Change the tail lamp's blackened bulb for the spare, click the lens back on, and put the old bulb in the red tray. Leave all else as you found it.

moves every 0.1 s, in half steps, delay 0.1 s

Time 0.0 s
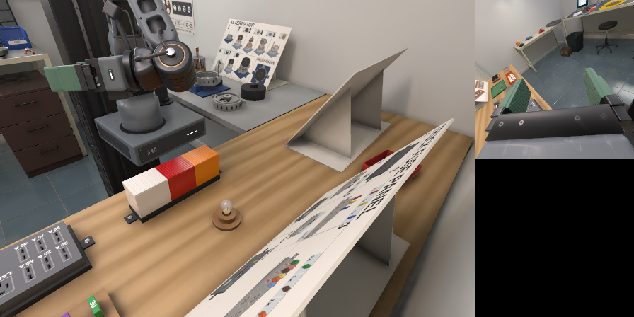C535 R423533365401508490492518598094e432488431

hold
B505500498
B518500492
B533500486
B545499481
B547499479
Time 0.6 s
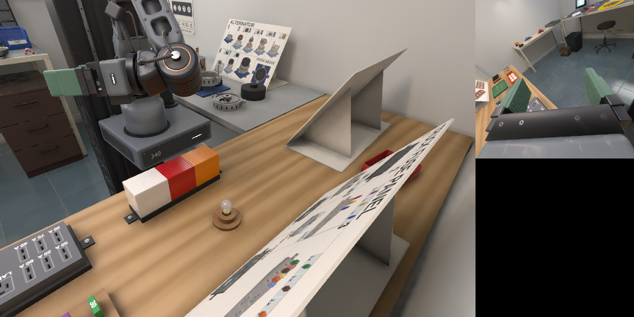C535 R428533357401508493494517598094e437488425

B544499481
B533499487
B517500494
hold
hold
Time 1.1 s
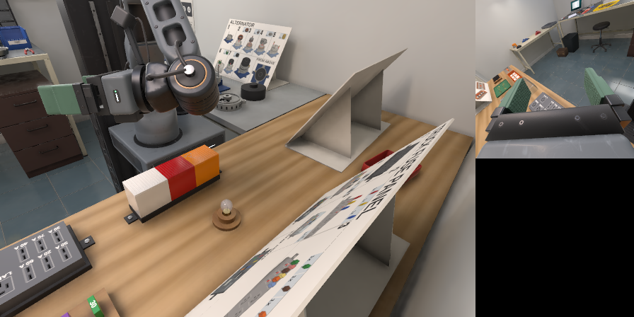C535 R435533344400507498500517598094e449488410

hold
hold
hold
hold
hold
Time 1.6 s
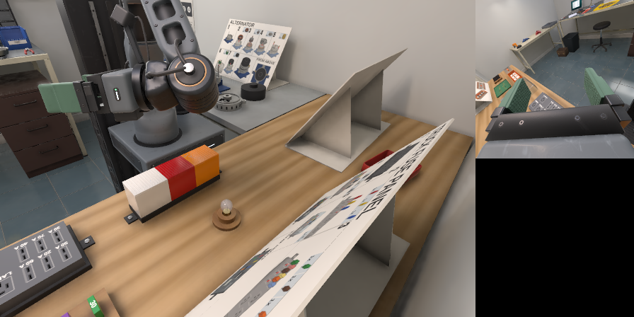C535 R435533345400508498499518598094e449488410

R507510504504494493486
R515522509509488485500
R522528513512484479500
R524532514513482478500
R524534514513480478500
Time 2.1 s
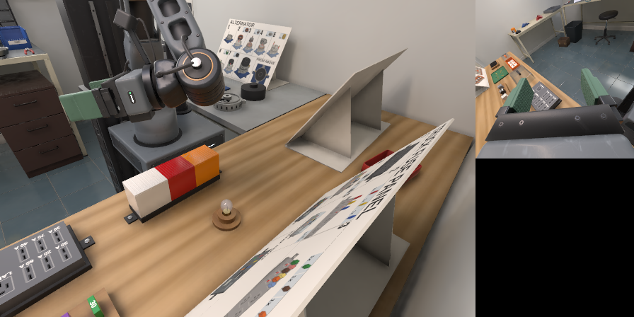C535 R439538347403520489491511599080e448487413

R525534513514480476500
R527534514514480476500
R527534516514480476500
R527534516514480476500
R526534515514480476500
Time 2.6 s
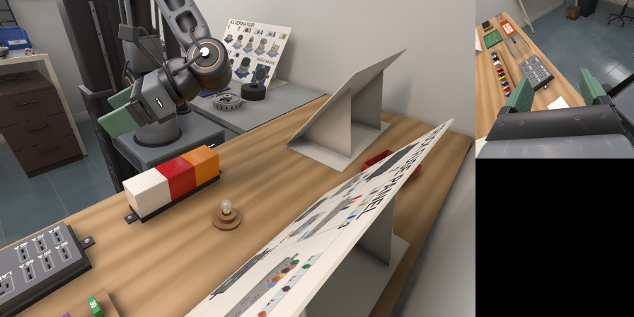C535 R446548351413542475473501596080e445485421

R526534515515480474500
R526534515514482476500
R528534515514482476500
R530534516514480476500
R529532518513480475500
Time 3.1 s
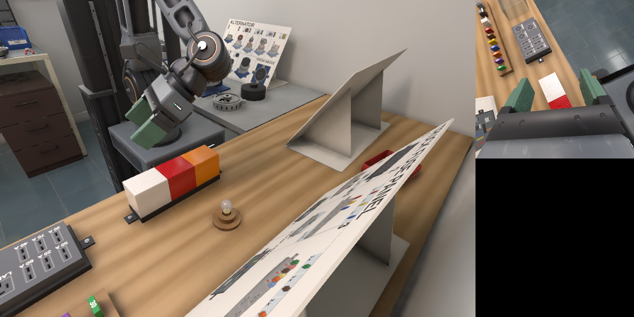C535 R453557355429563468456496590080e441484427

R526532518514480476500
R527532516514480476500
R529534518515480474500
R529532518514480476500
R527530516513482478500
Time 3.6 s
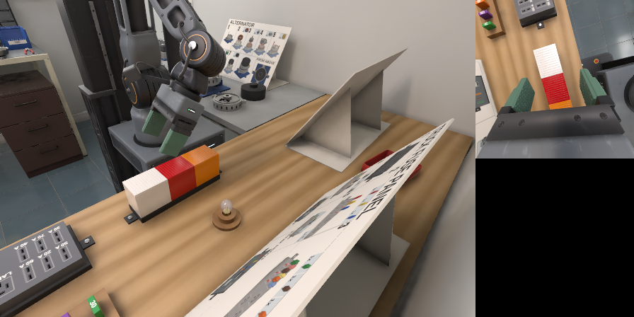C535 R462567361455582466437497578080e437483432

R522524513511486481500
R515516509508490486500
R507508504504494493500
R502504501
hold
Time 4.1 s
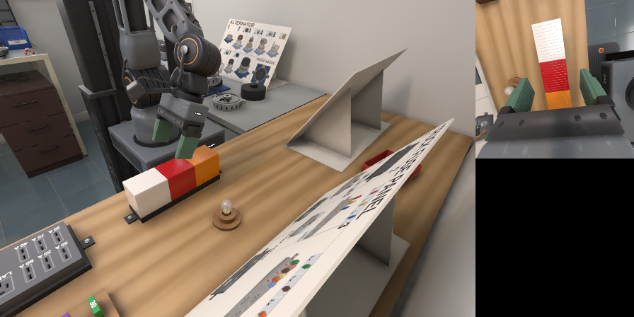C535 R466571363469590468429500570080e435483434

hold
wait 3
R498522496501500498494
R495544490
R494554487500502500500
R496552491
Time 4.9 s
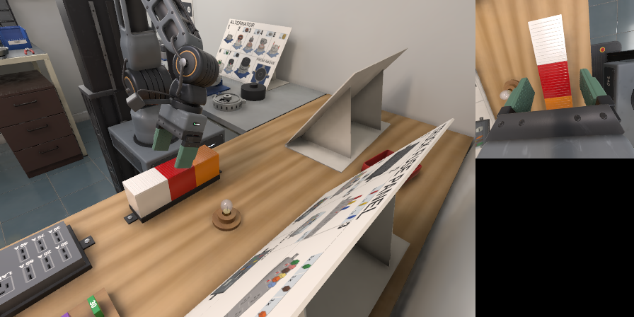C535 R466578362469590469429500571080e437483431

R499546497
R500540500
R500528500
R499518502500500500476
R500510500
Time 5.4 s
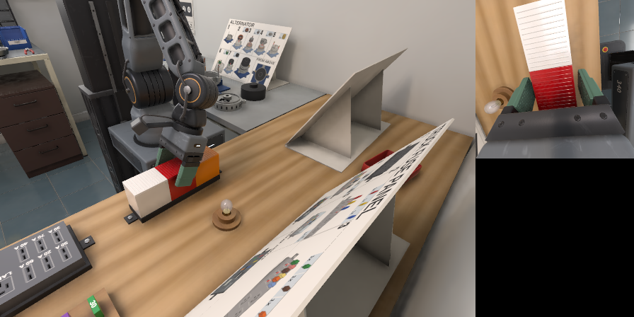C535 R465589361469590469429500571070e444484423

R500506500
hold
hold
R500494500
R500484500500500500504
R500464500
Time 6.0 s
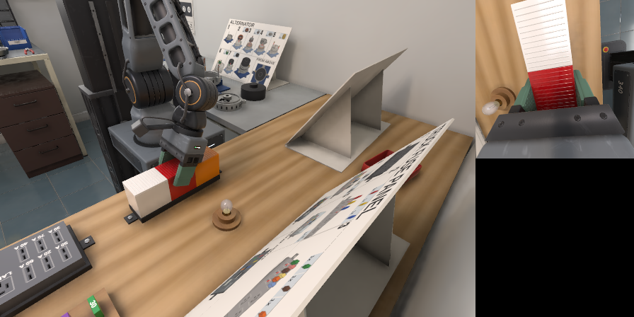C535 R465590361469590469429500571057e444485422

R502452501
R511436504500496500500
R525426513500490500500
R549448527502488501500
R573480542502488501500
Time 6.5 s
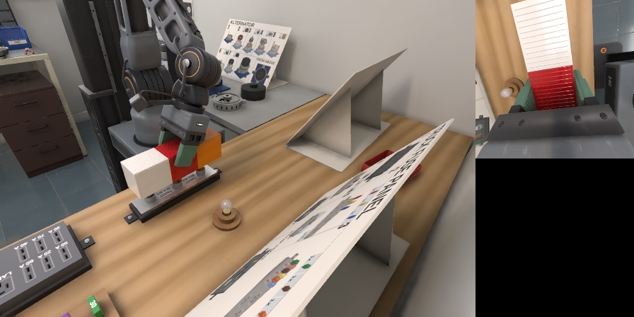C535 R467577362470590468428501569057e437483432

R584498546500488500500
R585500549500486500500
R585502549500486500500
R587502550500488500500
R587502550501488498500
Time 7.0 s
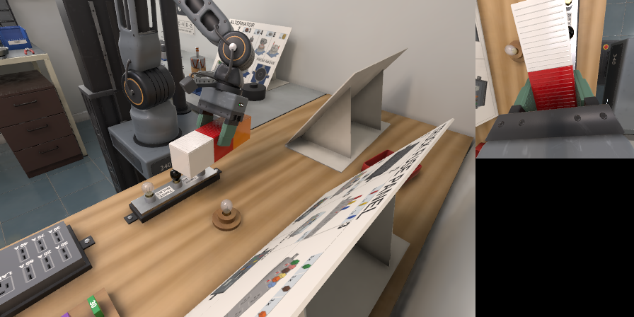C535 R490572375474590464419500558057e441484430

R585506549501486498500
R575524543500486500500
R559544533500486500500
R535560519501490498500
R510568506
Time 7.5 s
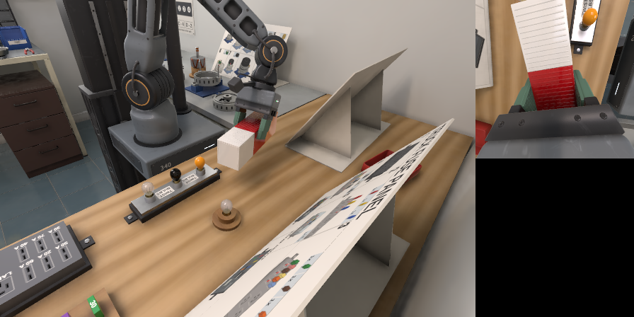C535 R511577388479590461412500548057e455486427

R500566500
R500554500
R499540502
R497526501
R498512499
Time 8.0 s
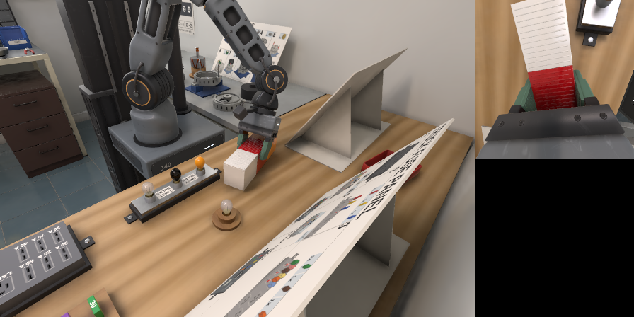C535 R513593389480590461411500546057e465489425

R500504500
hold
hold
R500504500500500500510
R500504500500500500509
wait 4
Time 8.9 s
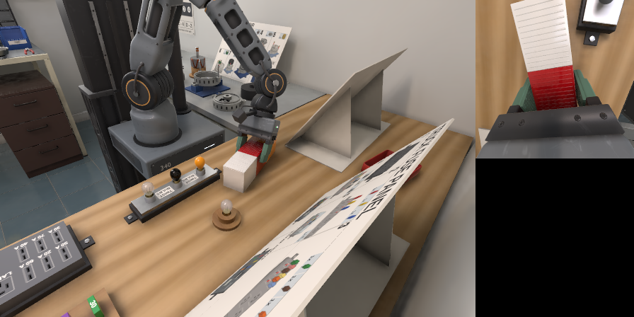C535 R513594389480590461411500546065e466490424

hold
hold
R501466498500500500508
R501434498500502500500
R494430499502510497500
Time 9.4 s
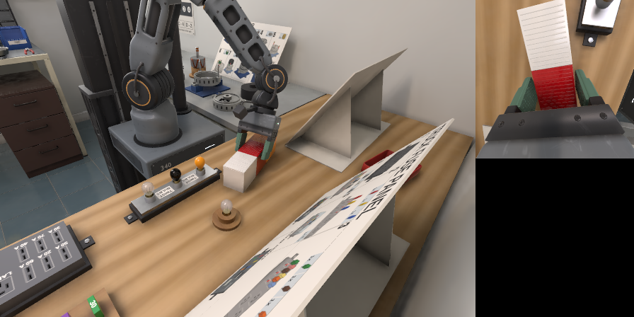C535 R513589388480590461411500546066e464489425

R485440493504522493476
R471462482506530490500
R454486475507532488500
R446498470507532488500
R441500469507534488500
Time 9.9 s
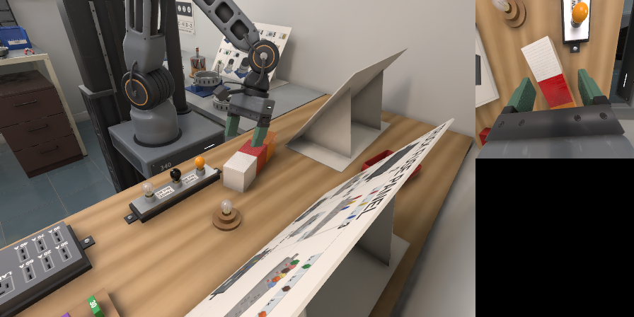C535 R505578384480594471425505566070e451485427

R441500469507534488500
R442500468507534488500
R442500468507534488500
R442500468507532488500
R442500468507532488500
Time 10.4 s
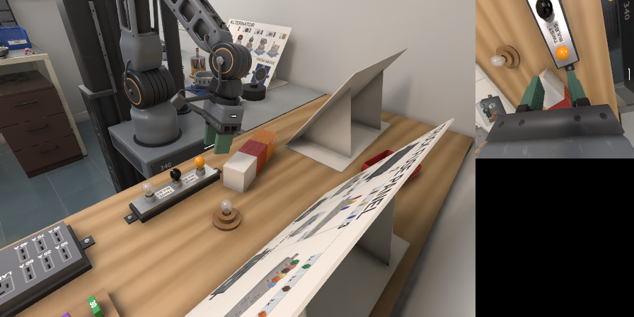C535 R490578376484597483449507585042e442484428

R445500467507534488500
R443500466507534488500
R444502469506532490500
R448506471506534490500
R455512473507534488500
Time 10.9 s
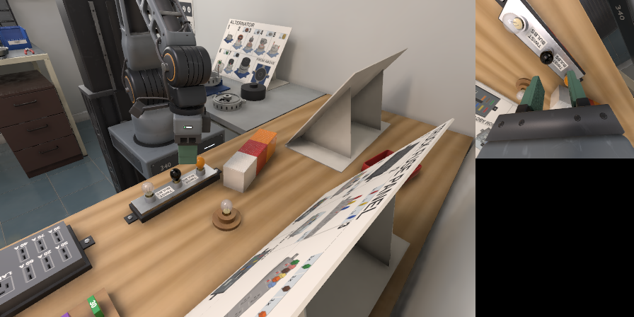C535 R472579366493600495482504598042e439483429

R471530482506528490500
R486546492504520493500
R497550498502512497500
R500544500500504500477
R500526500
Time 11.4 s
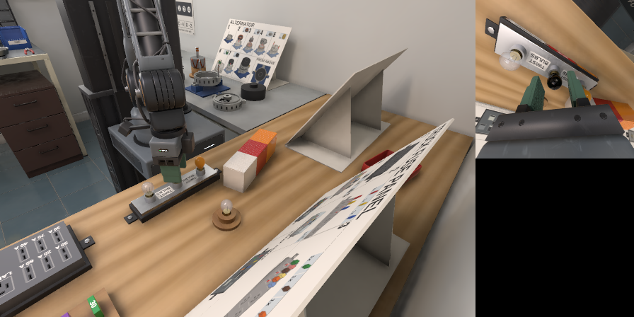C535 R467589362500600500502500600042e441484422

R500510500
hold
hold
hold
hold
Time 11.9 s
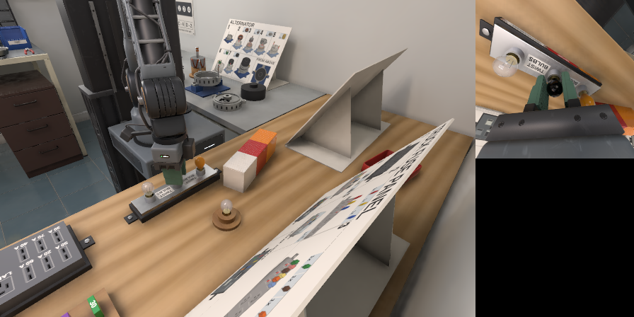C535 R467592362500600500502500600025e442485419

hold
hold
R500500500501462498494
R500500500501424498500
R500500500500410500500
R500500500501410498500
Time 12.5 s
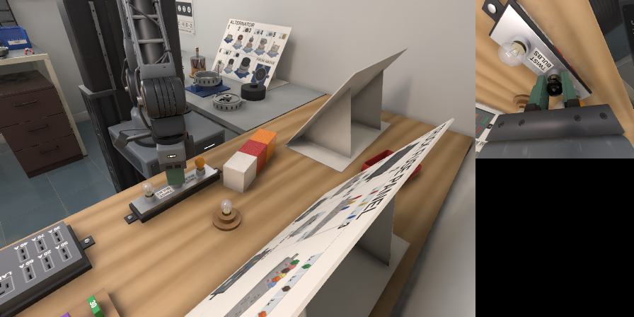C535 R467591362500600500466500594024e442485419

R500500500501410498500
R500500500501412498500
R500500500501410498500
R500502500501412498500
R500502500501412498500
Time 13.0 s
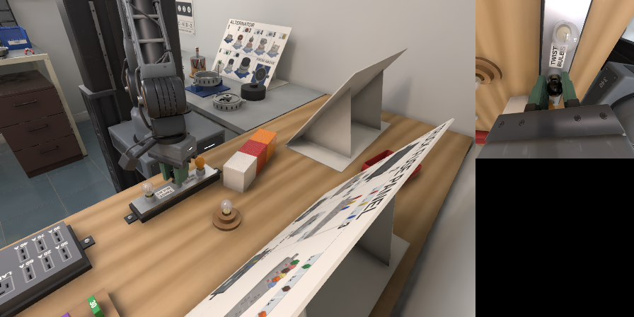C535 R467591362499600500407500536024e442485419

R500500500501416498500
R502496501501448498500
R500494500501484498500
R500494500
hold
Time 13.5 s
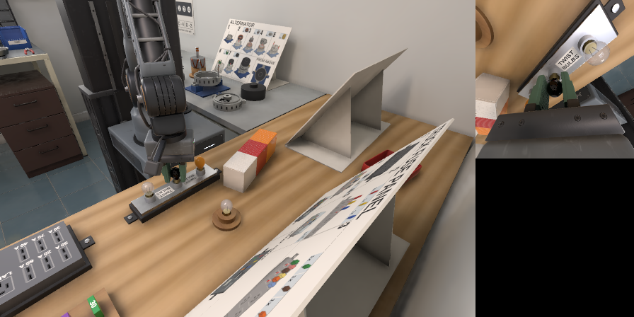C535 R467591362500600500401500488024e442485420

hold
hold
R502470501
R507440500
R534436506
R561452511
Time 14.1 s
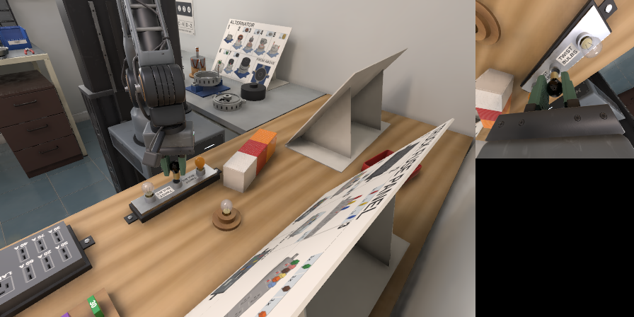C535 R467586362500600500401500488024e440484424

R581474516
R594492519
R598502519
R598502519
R600502520
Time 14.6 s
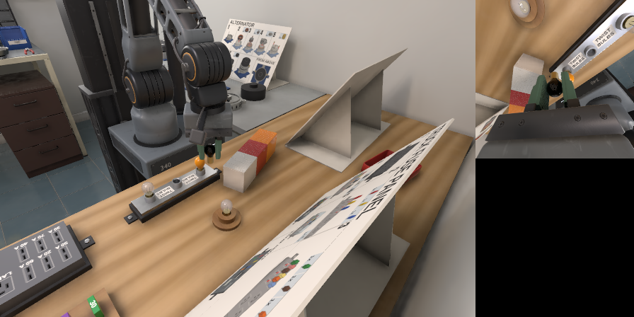C535 R490577367499600500401499488024e444484423

R598502519
R598502519500500500500
R596502518
R598502519
R598504519
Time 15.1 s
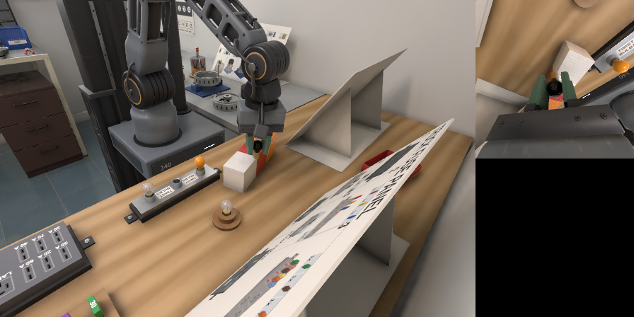C535 R517577373499600500401499488024e457488417

R591518520
R579536517
R547556507
R515568502
R502568501498500499500
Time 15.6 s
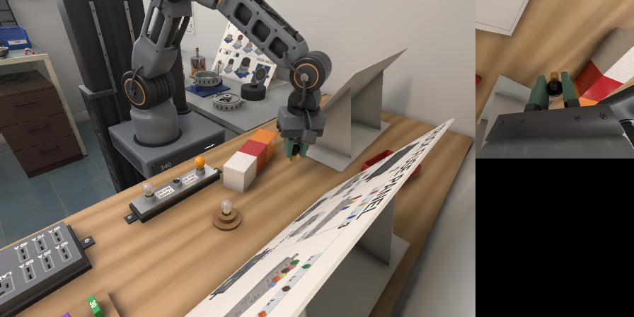C535 R538584377499600500401499488024e473495413

R500558500
R500542500
R498526499
R498512499
hold
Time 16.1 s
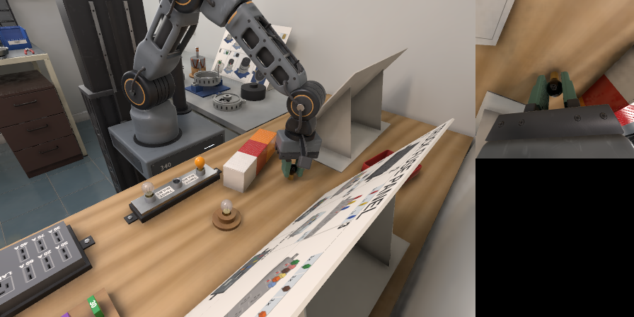C535 R539597377500600500401500488024e478499410

hold
R500506500500500500510
hold
hold
hold
hold
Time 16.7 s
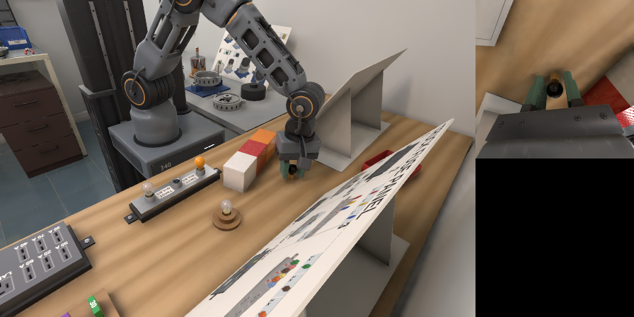C535 R539598377500600500401500488034e478500410

hold
hold
hold
R500470500500500500508
R498438496
R483428485
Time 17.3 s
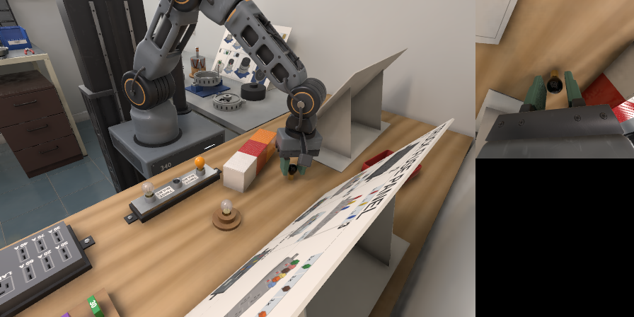C535 R539594377500600500401500488034e477499411

R466436470
R447462456
R431488444
R426500437
R424500436
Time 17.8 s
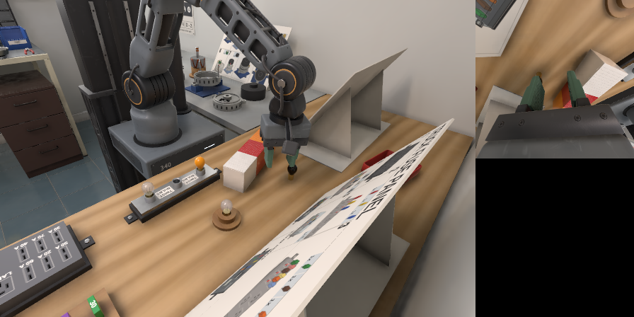C535 R527582368500600500401500488042e467493411

R423500438500500500500
R425502439
R428500438500500500500
R430500442
R440500452
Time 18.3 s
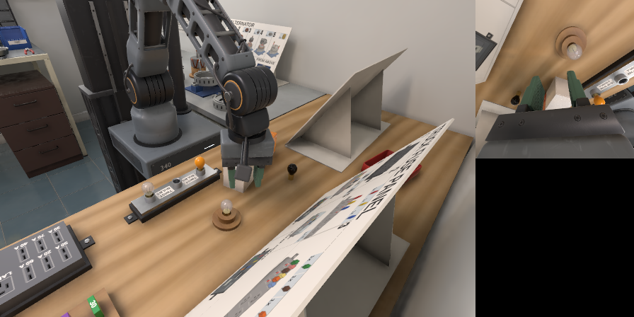C535 R504583349500600500401500488042e459492406

R458500465
R479500480
hold
R498500499
hold
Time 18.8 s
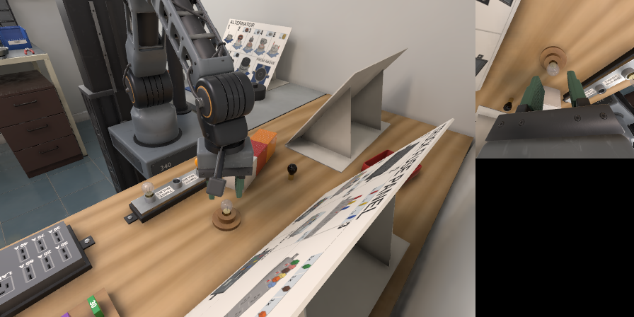C535 R496583342500600500401500488042e456492403

hold
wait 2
R504522498
R507546497
R505550499
R502542501
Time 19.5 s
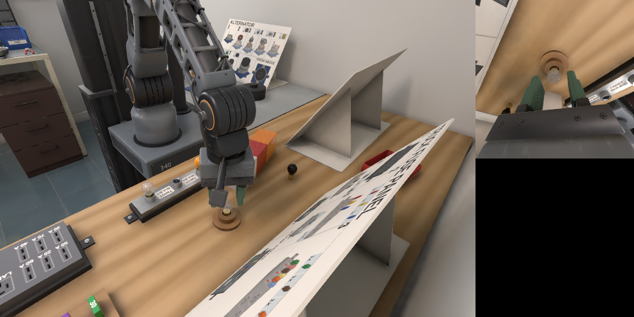C535 R497589341500600500401500488042e457493401

R499530502
R500520500500500500476
R500510500
R500504500
hold
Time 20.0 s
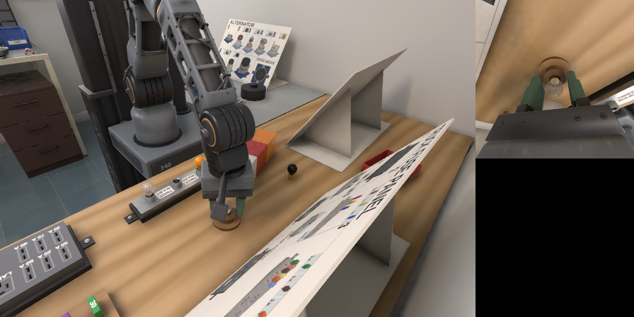C535 R497595342500600500401500488042e460495398

hold
hold
hold
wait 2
R500474500
R497448501
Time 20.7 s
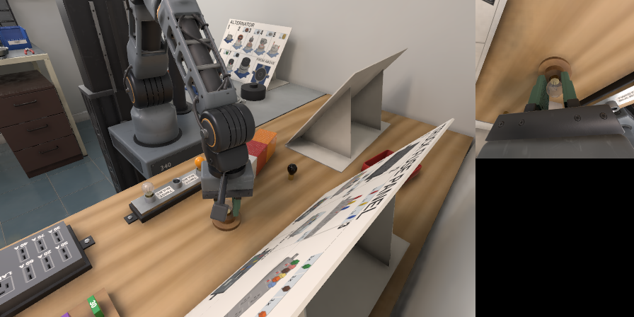C535 R497595342500600500401500488024e460496398

R485436510
R469440521
R448462536
R433488546
R426500549
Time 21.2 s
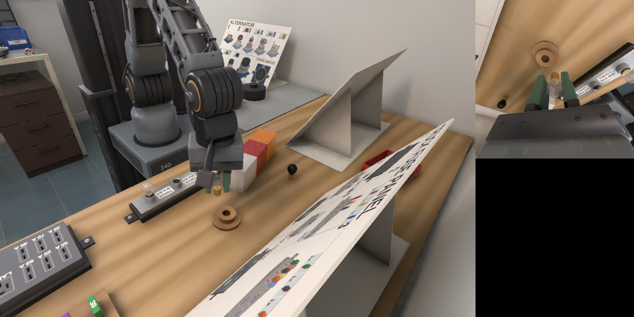C535 R492582345500600499401500488024e452489408

R425500551
R428500550
R433502546
R453516532
R475528518
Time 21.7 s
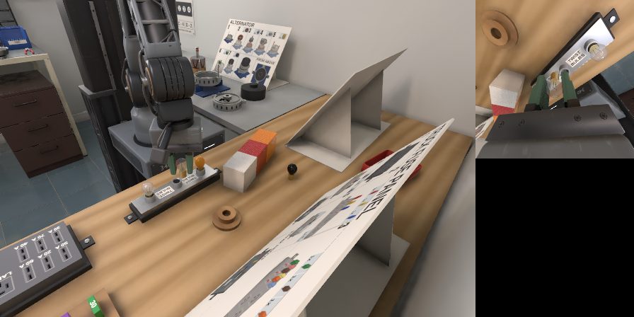C535 R470582360500600499401500488024e441484423

R490522505
hold
hold
hold
R502506501
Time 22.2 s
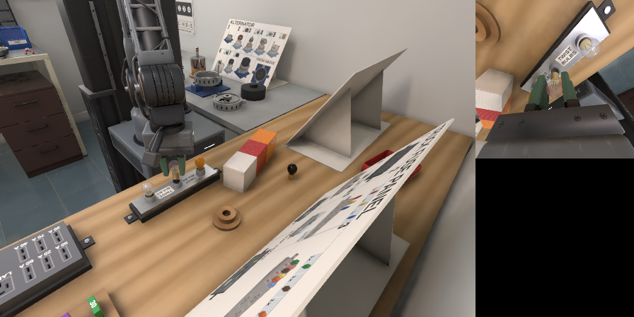C535 R467586362500600500401500488024e440484423

R501512503
R499516502
R500518500
R500520500
R500520500
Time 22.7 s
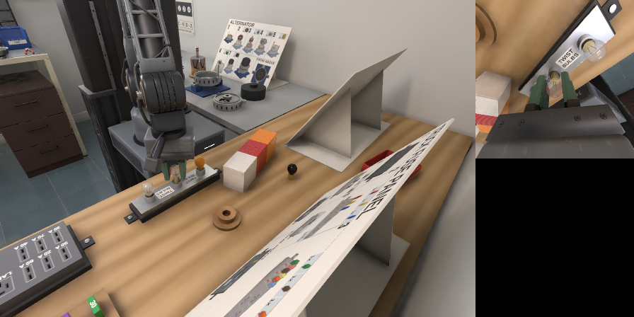C535 R467589362500600500401500488024e441484421

R499512502
hold
hold
R499504502500536500500
R499504502500574500500
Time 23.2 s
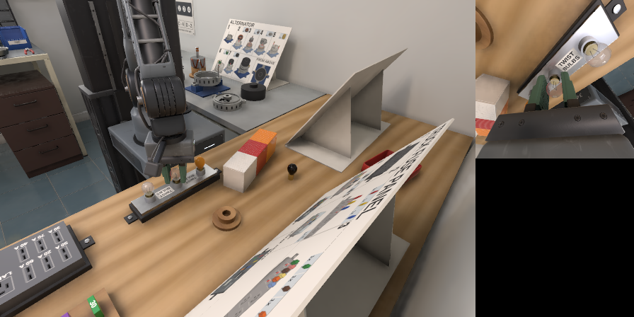C535 R467591362500600500401500488024e442485419

R500504500501586503500
R500504500501586503500
R499502502499584502500
R499502502501586503500
R500502500501586503500
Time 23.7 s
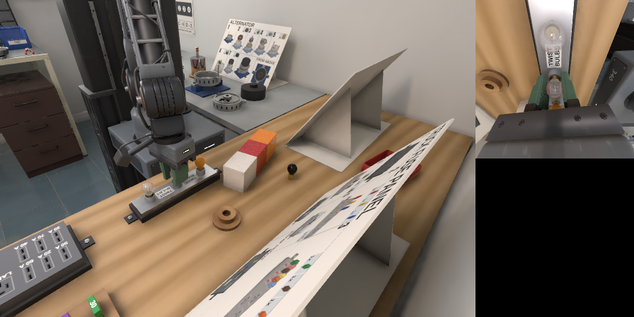C535 R467591362501600499425501566024e442485420

R500502500501586503500
R500502500501586503500
R500502500501580503500
R499498502502550501500
R497496501502516501500
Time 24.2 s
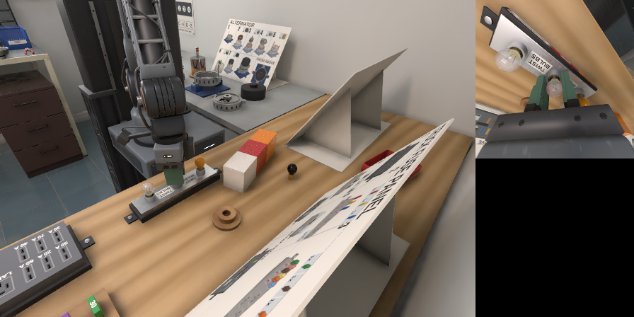C535 R467592362500600499488501599024e442485419

hold
hold
R497494501500504500510
hold
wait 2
R498498499
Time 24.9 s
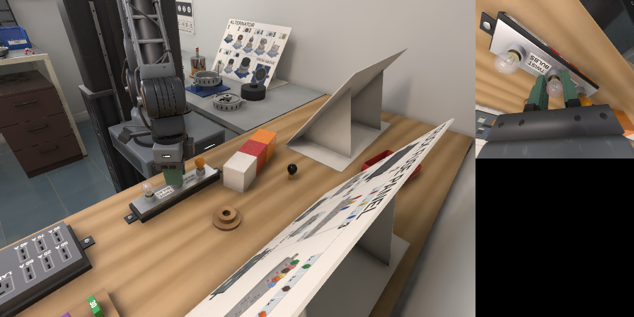C535 R467591362500600500494500600030e442485420

hold
hold
hold
R502472501500498500508
R503444499499494502500
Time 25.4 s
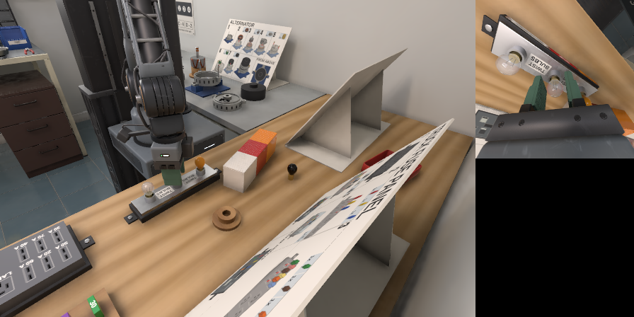C535 R466590362500600500495500600034e442485420

R509444505497486505500
R518460509494474510540
R532478517493470512540
R543492526493470512535
R548498529495470513500
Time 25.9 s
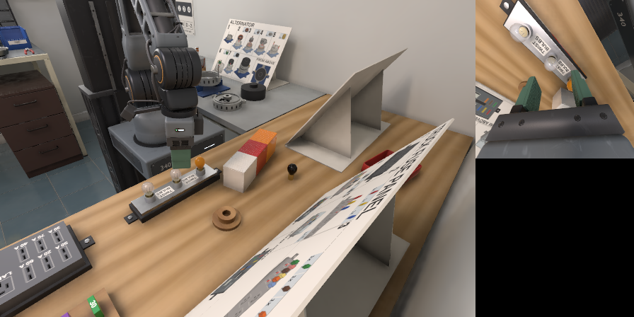C535 R472579365493600494475504597058e438484429

R551500528493468512500
R551500528493468512500
R552500529493470512500
R552500529494470510500
R552500529494470510500
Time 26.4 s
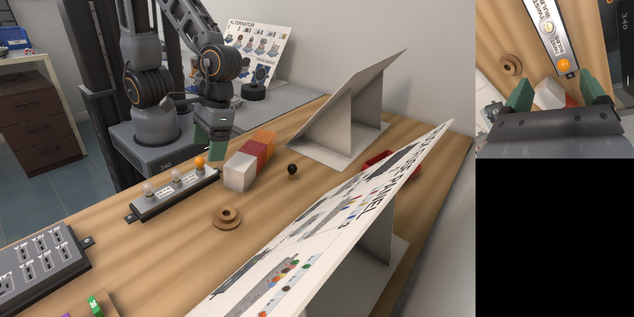C535 R485579373484597484449506586080e441484428

R552500529493470512500
R553500527493470512500
R553500527494468510500
R553500527494468510500
R552500529493470512500
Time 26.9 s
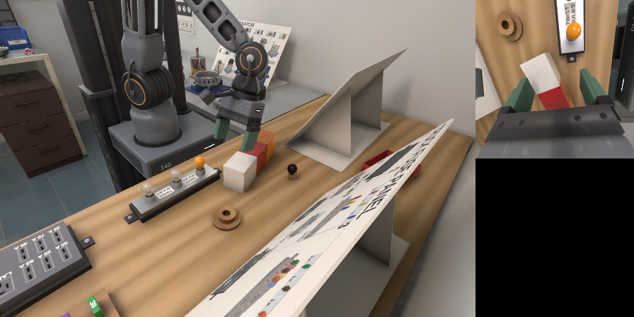C535 R502579382480593471424504564080e448484427

R549500527494472510500
R540500522495476509500
R527500514497484505500
R515500507499492502500
R505500503
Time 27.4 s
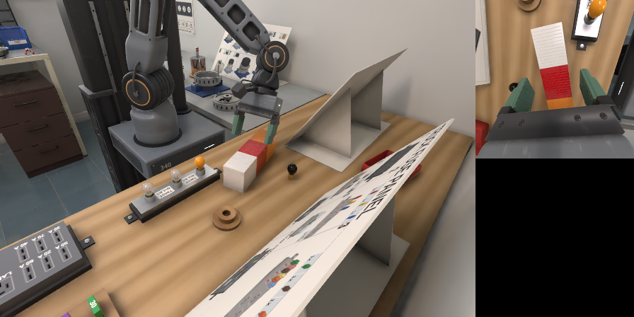C535 R512579388480590462412500547080e456486427

R502500501
R500500500500500500500
hold
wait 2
R500524500500500500494
R500550500
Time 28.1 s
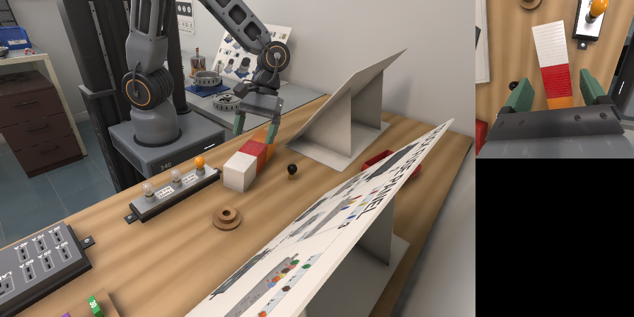C535 R513579388480590461411500546080e456486427

R500558500
R499552502
R499538502
R500524500500500500476
R500512500
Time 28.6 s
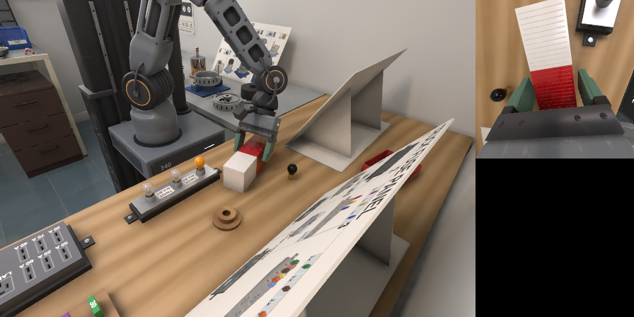C535 R513593388479590461411500546069e464489425

R500504500
hold
hold
R500468500500500500500
R500434500500500500504
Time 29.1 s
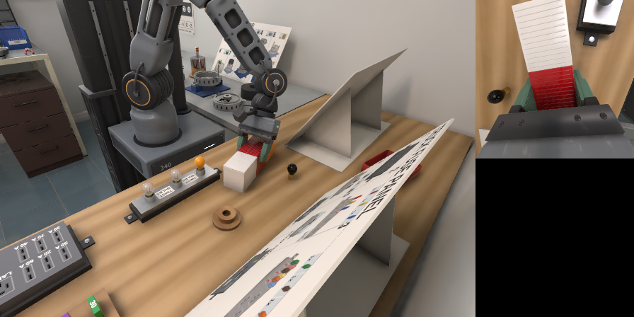C535 R513594388480590461411500546057e465490424

R495412497500502500500
R486408492500506500500
R457436474500512500500
R426470456500514500500
R413492447500514500500
